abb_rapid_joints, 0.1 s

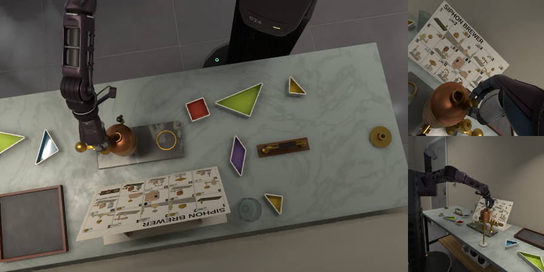R joints 113 58 -134 81 -60 34 157, 567 -324 226, 0 -1 -100, 88 48 -1, 14, tips 13 26 104, 21 53 105, 5 52 105, -8 34 50, -18 34 45. Torso joints 729. Base. Camera 632 10 1266, -16 -6 -98, -36 93 0
MoveAbsJ [113.3,58.3,-134.1,81.2,-59.7,33.7,157.3], vmax, fine, tool0;
g_MoveTo 14.2;
Set_thumb [12.7,25.8,104.0];
Set_index [21.1,53.2,105.4];
Set_middle [5.1,52.0,104.6];
Set_ring [-8.1,33.9,50.0];
Set_little [-17.7,33.6,45.0];
Set_torso [728.9];
Set_base [0.0,0.0,0.0];

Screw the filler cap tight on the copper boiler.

MoveAbsJ [120.4,54.8,-146.4,84.4,-62.3,26.2,172.1], vmax, fine, tool0;
g_MoveTo 0.2;
Set_thumb [14.7,29.8,103.0];
Set_index [21.1,51.2,104.4];
Set_middle [6.1,50.0,103.6];
Set_ring [-8.1,33.9,51.0];
Set_little [-17.4,33.1,45.4];
